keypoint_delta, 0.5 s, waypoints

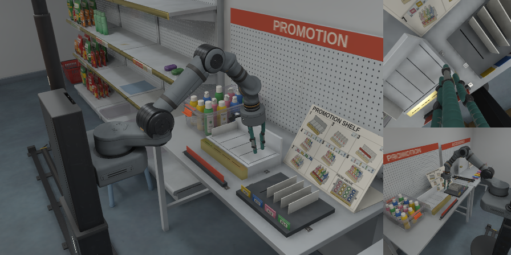R 241 819 1392, 14 99 8, 51 0 -86, 30. Base. Camera 944, -2 45 89, 100 5 0

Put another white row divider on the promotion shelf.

R561514352504500500504499500
